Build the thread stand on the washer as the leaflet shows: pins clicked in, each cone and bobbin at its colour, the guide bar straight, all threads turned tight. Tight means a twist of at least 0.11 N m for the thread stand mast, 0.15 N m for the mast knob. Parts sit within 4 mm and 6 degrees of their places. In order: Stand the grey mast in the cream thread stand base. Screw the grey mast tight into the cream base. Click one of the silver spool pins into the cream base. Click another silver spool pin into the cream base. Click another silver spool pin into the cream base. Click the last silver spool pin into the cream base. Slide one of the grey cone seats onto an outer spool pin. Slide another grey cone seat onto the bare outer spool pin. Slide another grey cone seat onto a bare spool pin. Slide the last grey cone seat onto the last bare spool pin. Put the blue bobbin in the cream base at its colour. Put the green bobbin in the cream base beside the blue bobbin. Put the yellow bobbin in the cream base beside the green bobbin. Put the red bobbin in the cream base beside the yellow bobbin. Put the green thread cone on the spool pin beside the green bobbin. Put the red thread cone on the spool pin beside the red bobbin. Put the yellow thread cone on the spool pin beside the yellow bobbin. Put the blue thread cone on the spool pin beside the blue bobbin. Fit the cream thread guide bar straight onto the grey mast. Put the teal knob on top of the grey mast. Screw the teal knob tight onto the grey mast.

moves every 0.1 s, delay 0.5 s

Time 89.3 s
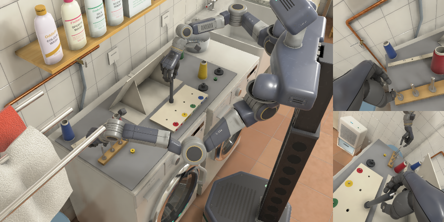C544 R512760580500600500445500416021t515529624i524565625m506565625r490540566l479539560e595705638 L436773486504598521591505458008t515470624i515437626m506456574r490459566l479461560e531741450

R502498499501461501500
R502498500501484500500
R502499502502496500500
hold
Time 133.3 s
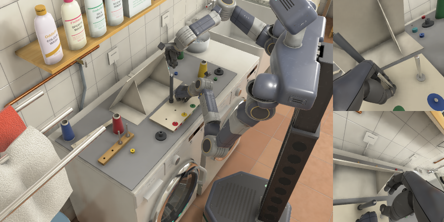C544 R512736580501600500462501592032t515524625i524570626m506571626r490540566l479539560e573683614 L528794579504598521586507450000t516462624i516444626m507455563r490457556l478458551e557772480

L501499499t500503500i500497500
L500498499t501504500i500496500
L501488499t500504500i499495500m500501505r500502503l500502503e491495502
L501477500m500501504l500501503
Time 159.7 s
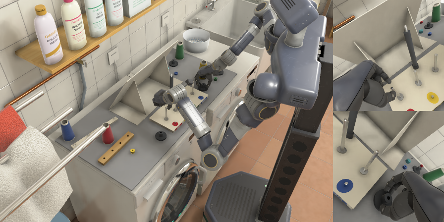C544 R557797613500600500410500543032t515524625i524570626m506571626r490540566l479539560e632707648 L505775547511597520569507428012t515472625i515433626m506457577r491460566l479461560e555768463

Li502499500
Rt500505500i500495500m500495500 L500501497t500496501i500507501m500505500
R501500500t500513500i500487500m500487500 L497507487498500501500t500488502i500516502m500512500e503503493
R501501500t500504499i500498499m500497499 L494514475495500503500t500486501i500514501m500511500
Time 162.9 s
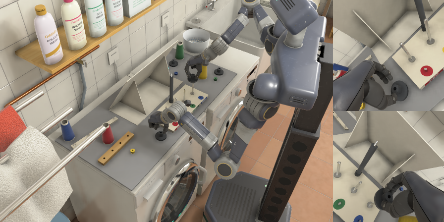C544 R540769596500600500410500543015t515533624i524562625m507563625r489542556l478541551e611696644 L498790522499600500570500428032t515477625i524430625m506430626r491460566l479461560e568774458

R503499500499500501500
R503499500
R503500499
R502502499
R501504499
R501505499
R501505499
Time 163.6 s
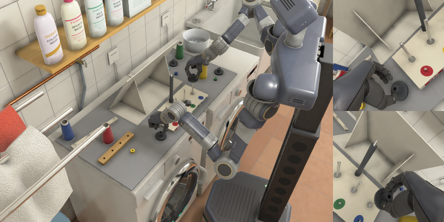C544 R541769596499600500410500543015t515533624i524562625m507563625r489542556l478541551e612696644 L498790522500600500570500428032t515477625i524430625m506430626r491460566l479461560e568774458

R501505500
R501505500
R501504499
R500504499
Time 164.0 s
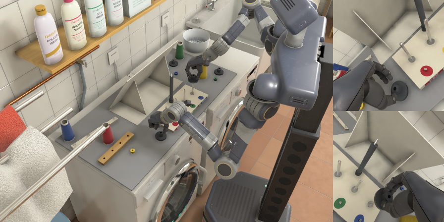C544 R541770596499600499410500543015t515533624i524562625m507563625r489542556l478541551e612697645 L498790522500600500570500428032t515477625i524430625m506430626r491460566l479461560e568774458

R500505500e496501498
R501505499
hold
hold
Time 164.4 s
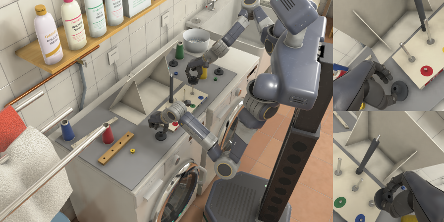C544 R541773596499600499410500543015t515533624i524562625m507563625r489542556l478541551e612699645 L498790522499600500570500428032t515477625i524430625m506430626r491460566l479461560e568774458

R501509500 L501503499
R501520500 L501508500501500499500
R501525500500500499500 L501512500
R501525500e494516497 L501513499
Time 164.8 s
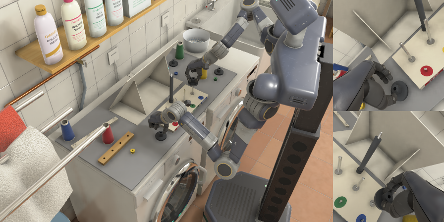C544 R541775596499600499410500543015t515533624i524562625m507563625r489542556l478541551e611700645 L498790522500600500570500428032t515477625i524430625m506430626r491460566l479461560e568774458

R500523499e494514498 L501511499e505501499
R501520499e495513497 L501509500
R501514499 L501505499
R500508500
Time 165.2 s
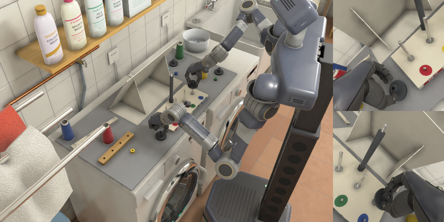C544 R541781596500600499410500543015t515533624i524562625m507563625r489542556l478541551e611704645 L499792522501600500570500428032t515477625i524430625m506430626r491460566l479461560e569774458

R501504500501500500500t500512496m499494498r500501500
hold
hold
R501499500500502500500t500509497i499495498m500495498 L501500500t500495500i500503501m500505500
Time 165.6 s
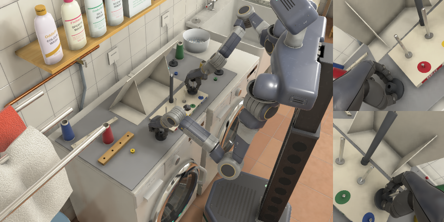C544 R541791596500600500410501543015t515533624i524562625m507563625r489542556l478541551e609710644 L499797522501600500570500428032t515477625i524430625m506430626r491460566l479461560e571775458

R501499500500503500500t500503499i500498499m500498499 L501501500t500487500i500510501m500512500
Rt500499500i500501500m500501500 L501501500i500512500
Rt500498500i500503500m500502500 Lt500497499i500507499
Rt500497500i500504500m500503500 Lt500495498m500503498
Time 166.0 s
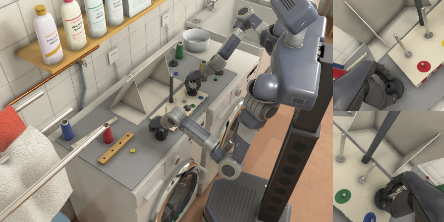C544 R541792596500600500410500543015t515533624i524562625m506563625r490543556l478541551e608712644 L499797522500600500570500428032t515477625i524430625m506430626r491460566l479461560e572775458

R501498499t500496500i500504500m500504500 Lt501488496i499504498m500504497r500500498l500500498
R501489499t500495500i500504501m500504500r500498503l501499504 Lt502481495i499506498m500506497r500500497
R501478499r500499503l500499503 Lt502482495i499508498m500507497l501500497
R501467500t501497501i500502501r500498506l501498506e502476502 Lm500508497r500500497
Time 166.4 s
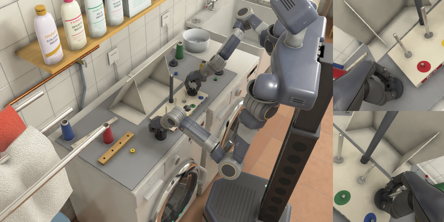C544 R541792596500600500411500546018t515531624i524563624m506564625r490543556l478541551e608712643 L499798522500600500570500428016t515469626i524438626m506439627r491460566l479461560e572775458

R501460500t501498500i500501500r500499504l500500503e504471502 L501498500i498509497r499500497l501499498e499500499
R501465500l500500503e505476501 L501489500l500500498
R504476502500501500500r500500502l500500502e507484501 L501477501r500500497l500500498
R511484508500504500500r500500502e513488503 L502464505
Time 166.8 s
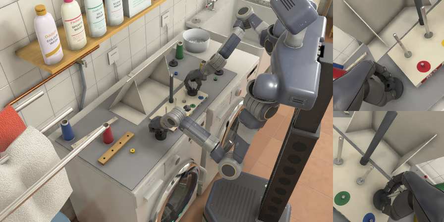C544 R541789596500600500411500545027t514526624i524568625m506569625r490542558l478541553e608711644 L499798522501600500570500428014t515468624i524438626m506439625r491460564l478461558e572775458

R519489516500507500500r500500502e524491506 L505455511r500499497l500499498
R529494524499510500500r500500502l501500501e534493505 L508454520500499500500
R537498530500512500500e545493506 L510458527
R540501533500514500500e549496503 L510467531499499500500r500499498l500499498
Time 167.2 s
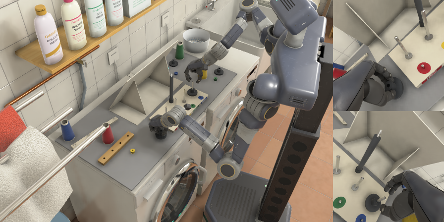C544 R541774596500600501411500546030t515524624i524569625m506569625r490541562l478540557e610701644 L499794523500600500570500428014t515468625i524438626m507440626r490460561l479460555e571775458

R540505534500515500500e549498499 L509478531500498501500
R537510534500515500500e546500496 L507490528500499500500
R535514535500515500500e543502493 L506498523500501500500r499498499
R531518537500515500500e539505492 L504501516
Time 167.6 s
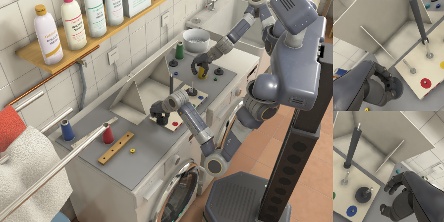C544 R551770605500600500417500556031t515524624i524569625m506569625r490541565l478539559e621696646 L501776529500600500570500429014t515468625i524438626m507440626r490459558l478459553e558769457

R527521538501514500500e532509492 L503501509501502500500
R523523538501513500500e525510493 L502501505
R520523538500513500500 L501501503
R515519531500510500500
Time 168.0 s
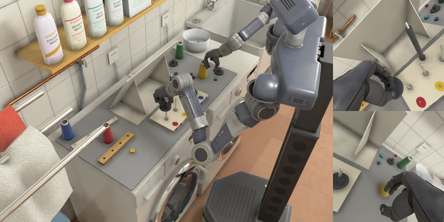C544 R568773620500600500432500574031t515524624i524569625m506569625r490541565l479540559e643695646 L504768543500600499571499430014t515468625i524438626m507440626r490458556l478458551e545762464

R510515523500507500500
R506510515501505500500
R504505508501503500500
R502501503
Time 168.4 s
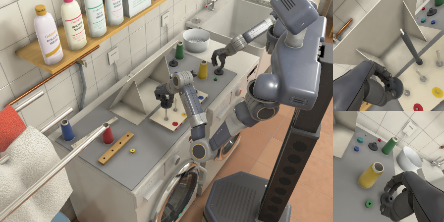C544 R579783638500600500450500586031t515524624i524569625m506569625r490541565l479540559e658698642 L505769547500600500570500428014t515468625i524438626m507440626r490457556l478458551e543762467

hold
hold
hold
hold
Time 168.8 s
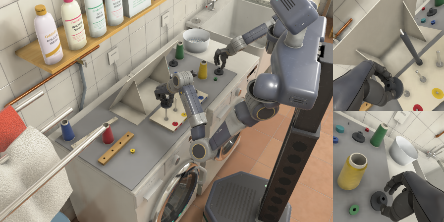C544 R583790648499600500459500591031t515524624i524569625m506569625r490541565l479540559e663703641 L505769547500600500570500428014t515468625i524438626m507440626r490457556l478458551e543762467

hold
R500499498
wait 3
L500500499
L500501498
L500503498
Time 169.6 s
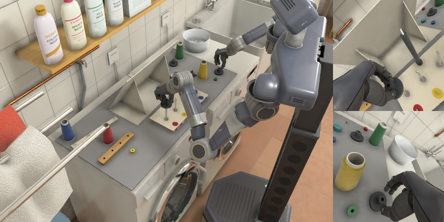C544 R583790648500600500459500591031t515524624i524569625m506569625r490541565l479540559e663703641 L505769547500600500570500428014t515468625i524438626m507440626r490457556l478458551e543762467

L500505498
L501505499
L501505499
L501505499
L500505498
L500505498
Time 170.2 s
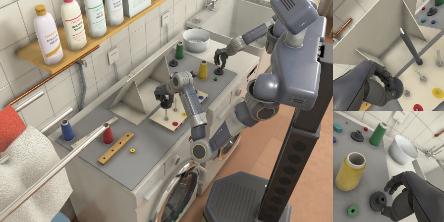C544 R583790648500600500459500591031t515524624i524569625m506569625r490541565l479540559e663703641 L505770547500600500570500428014t515468625i524438626m507440626r490457556l478458551e544762467

L500505499
L501504499
L501502499
hold
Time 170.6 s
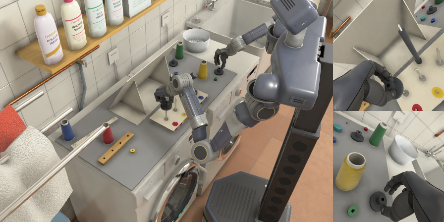C544 R583790648500600500459500591031t515524624i524569625m506569625r490541565l479540559e663703641 L505772547500600500570500428014t515468625i524438626m507440626r490457556l478458551e545763467

hold
R500503499500500499500 L501509499
R500508500e494504503 L501520499
R500511499e495506503 L501525498499500501500
